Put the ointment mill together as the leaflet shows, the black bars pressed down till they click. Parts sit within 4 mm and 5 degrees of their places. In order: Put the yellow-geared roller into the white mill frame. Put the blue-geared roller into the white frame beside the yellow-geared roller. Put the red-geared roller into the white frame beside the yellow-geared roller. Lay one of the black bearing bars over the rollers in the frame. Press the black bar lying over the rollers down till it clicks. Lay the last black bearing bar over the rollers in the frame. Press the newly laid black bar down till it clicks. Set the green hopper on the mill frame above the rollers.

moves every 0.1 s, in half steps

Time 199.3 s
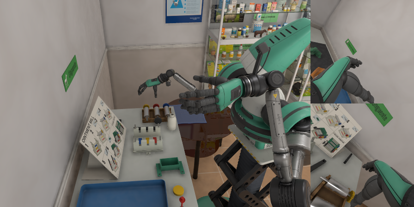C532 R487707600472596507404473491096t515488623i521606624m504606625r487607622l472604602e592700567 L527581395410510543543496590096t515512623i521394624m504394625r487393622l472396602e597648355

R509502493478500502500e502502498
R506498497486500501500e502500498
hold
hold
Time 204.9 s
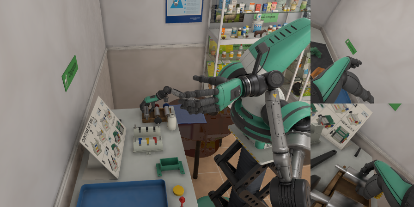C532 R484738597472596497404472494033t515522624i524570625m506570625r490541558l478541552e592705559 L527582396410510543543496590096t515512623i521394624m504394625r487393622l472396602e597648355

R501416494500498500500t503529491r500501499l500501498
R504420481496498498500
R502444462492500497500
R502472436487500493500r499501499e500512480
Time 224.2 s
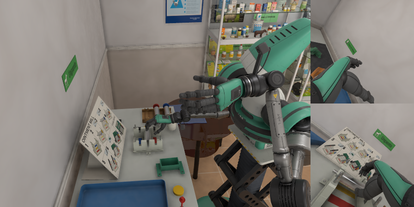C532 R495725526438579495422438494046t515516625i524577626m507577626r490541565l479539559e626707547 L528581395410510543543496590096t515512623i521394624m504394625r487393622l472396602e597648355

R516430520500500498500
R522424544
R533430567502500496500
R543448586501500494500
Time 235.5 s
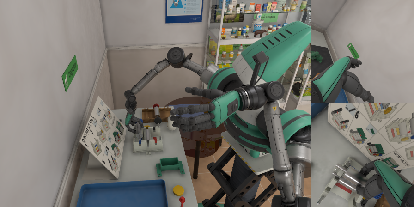C532 R476721525562578504422562495033t515523624i523571626m506571625r490542557l478541552e531620549 L520582377408510538538496593096t515512623i521394624m504394625r487393622l472396602e592648340

R500496500
hold
hold
hold
R500498500
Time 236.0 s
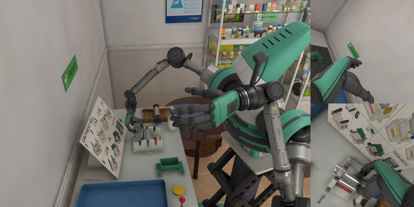C532 R476721525562578504422562495033t515523624i523571626m506571625r490542557l478541552e531620549 L520582377408510538538496592096t515512623i521394624m504394625r487393622l472396602e592648340

R502506502498502500500
R502516504496504502500
R502522504
R502526502
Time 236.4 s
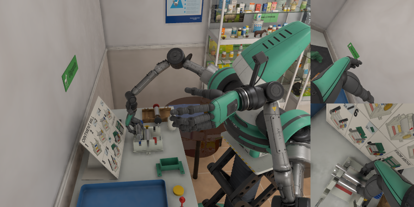C532 R476724525561579502421561495033t515523624i523571626m506571625r490542557l478541552e531622550 L520582377408510538538496592096t515512623i521394624m504394625r487393622l472396602e592648340

R500530500
R500534498
R498534498
R500532500
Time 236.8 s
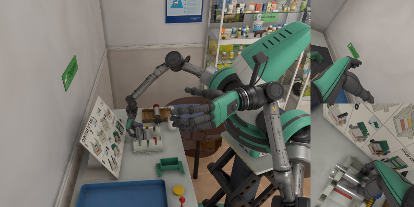C532 R476730525561579502421561495033t515523624i523571626m506571625r490542557l478541552e528625548 L520582377408510538538496593096t515512623i521394624m504394625r487393622l472396602e592648340

R500524500
R500516500
R500508500
hold
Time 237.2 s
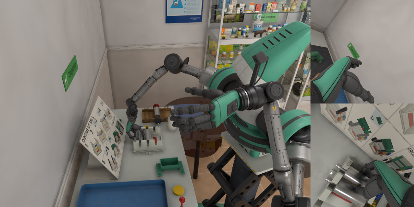C532 R476735525561579502421561495033t515523624i523571626m506571625r490542556l478541551e527628547 L520581377408510538538496592096t515512623i521394624m504394625r487393622l472396602e592648340

hold
hold
Rt501521495i499489497m500489497r500501499l500501500
R502502502496502498500t500507499i500496499m500496499r500501500
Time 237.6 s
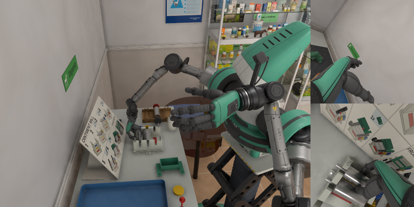C532 R476735525561579502421561495033t515523624i523571626m506571625r490542556l478541551e527627547 L520582377408510538538496592096t515512623i521394624m504394625r487393622l472396602e592648340

Rt500499500i500501500m500501500r500499500l500500501
Rt500499500i500501500r500499500l500499501
Rt500499500i500502500m500501500
R504504500t500498500i500501500m500501500
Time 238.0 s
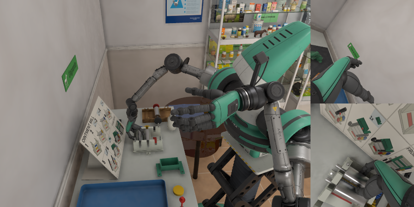C532 R476735525561579501421561495038t515521624i524574626m506574626r490542556l478540551e527628548 L520582377408510538538496592096t515512623i521394624m504394625r487393622l472396602e592648340

Rt500494500i500504500m500505500r500500502l501500501
Rm500505499r500500504l501500504
Rt501494500i500502500m500502499r500499503l501501506
Rt501495500r500499506l501499508
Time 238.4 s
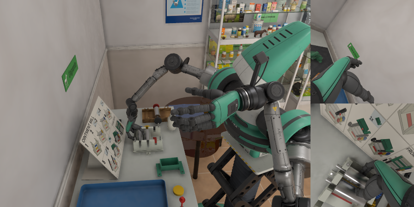C532 R476735525561579501421561495045t514518624i524577626m506578625r490542559l478540553e527628548 L520582377408510538538496592096t515512623i521394624m504394625r487393622l472396602e592648340

Rm500499500l501500507
Rt500500501r500500504l501499506
R504506504t500502500r500500502l501501506
R494492502r500500502
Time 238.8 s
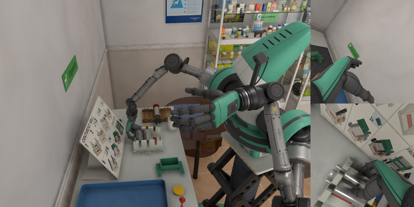C532 R475735525561579501421561495048t515515625i524577626m506577625r490541565l479539561e527628547 L520582377408510538538496593096t515512623i521394624m504394625r487393622l472396602e592648340

R482474501500500498500t500503500
R470450499t500501500l500501500
R464430498l500500497
R474412499l500500496
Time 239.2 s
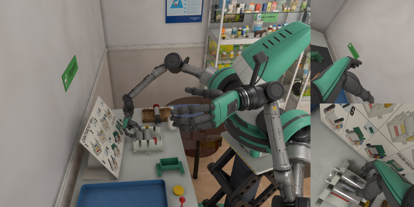C532 R470726525561579501421561495045t515517624i524577626m506577625r490541566l479540563e527626547 L520582377408510538538496592096t515512623i521394624m504394625r487393622l472396602e592648340

R488396499500498500500l500499497e518454507
R498390500e522448509
R500394500
R502416500
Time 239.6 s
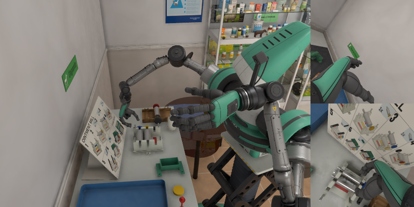C532 R468705525561579501421561494045t515517624i524577626m506577625r490541566l479539560e532616549 L520581377408510538538496592096t515512623i521394624m504394625r487393622l472396602e592648340

R502442500
R500468500
hold
hold
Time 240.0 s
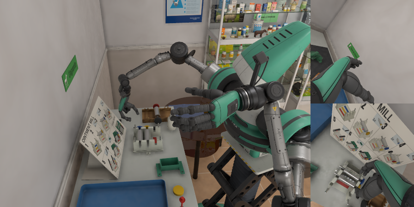C532 R469697525561579501421561494045t515517624i524577626m506577625r490541566l479539560e534614550 L520582377408510538538496592096t515512623i521394624m504394625r487393622l472396602e592648340

hold
hold
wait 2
R500502500
hold
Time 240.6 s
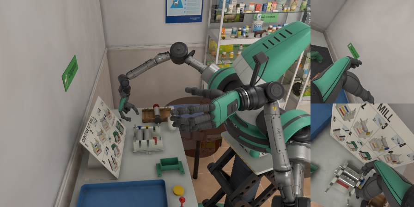C532 R469698525561579502421561494045t515517624i524577626m506577625r490541566l479539560e534614549 L520582377408510538538496592096t515512623i521394624m504394625r487393622l472396602e592648340

hold
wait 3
R502500502496498500500
R504502504492496500500
R506502508490496502500e513514525
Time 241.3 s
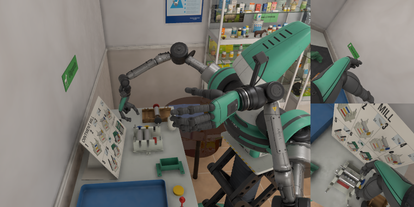C532 R469698525561579500421561492045t515517624i524577626m506577625r490541566l479539560e534615551 L520582377408510538538496592096t515512623i521394624m504394625r487393622l472396602e592648340

R506502510486494505500e518522535
R507502512484492507500e522528541
R507504514480490509500e526532543
R509502516478490511500e532540549
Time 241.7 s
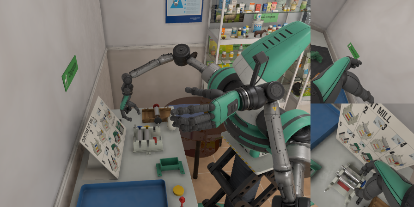C532 R470699527557582494419555479045t515517624i524577626m506577625r490541566l479539560e538620558 L520582377408510538538496592096t515512623i521394624m504394625r487393622l472396602e592648340

R509500520477490513500e538548552
R509498524477490517500e544548552
R509500528475490521500e550556552
R509496530475490525500e554564550
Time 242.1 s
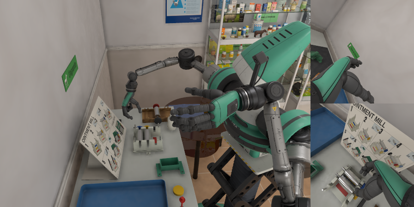C532 R471699532547586483415540465045t515517624i524577626m506577625r490541566l479539560e547630569 L520582377408510538538496592096t515512623i521394624m504394625r487393622l472396602e592648340

R510494536475490527500e562568547
R510494542477492531500
R510494548480496535500
R514494553482498537500e575586525
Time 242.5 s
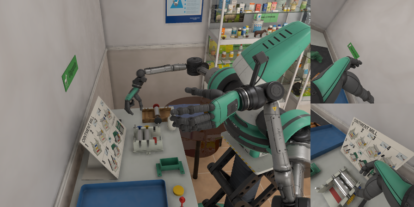C532 R472698540528592471411513457045t515517624i524577626m506577625r490541566l479539560e561645577 L520582377408510538538496592096t515512623i521394624m504394625r487393622l472396602e592648340

R517494561484502539500e583582516
R523498569488506539500e582584506
R527500573492508540500
R534506577496510538500
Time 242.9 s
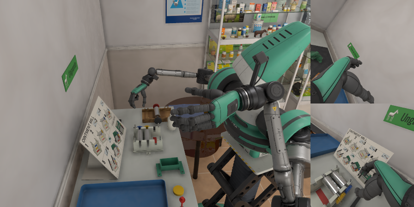C532 R476697554500593463409484460045t515517624i524577626m506577625r490541566l479539560e577662579 L520582377408510538538496592096t515512623i521394624m504394625r487393622l472396602e592648340

R538510580498514536500
R546514582502518534500e578580464
R552520582503520532500e576580454
R558526579507522528500e572572449
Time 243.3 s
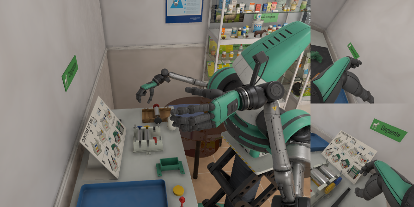C532 R484700571473590466411463472045t515517624i524577626m506577625r490541566l479539560e594679573 L520581377408510538538496592096t515512623i521394624m504394625r487393622l472396602e592648340

R564530575509524524500e566564445
R567532569509524520500e561556441
R569536563511522516500e553550441
R569536557511522512500e547542442
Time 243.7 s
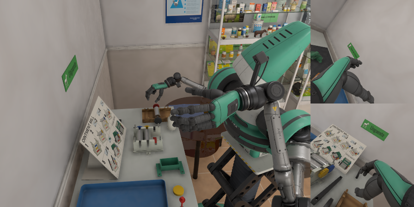C532 R496706584458588476413454482045t515517624i524577626m506577625r490541566l479539560e607691561 L520581377408510538538496592096t515512623i521394624m504394625r487393622l472396602e592648340

R568536549510520508500e541536444
R564534541510520506500e538528446
R560532533510516504500e532522450
R551528526508514502500e526518457
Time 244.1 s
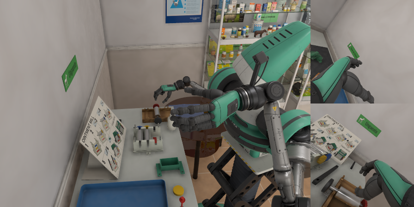C532 R508713593451587489414450491045t515517624i524577626m506577625r490541566l479539560e615697550 L520581377408510538538496592096t515512623i521394624m504394625r487393622l472396602e592648340

R543524520506512502500e520514465
R535520514506510500500e515510473
R525510511504506500500
R512506505
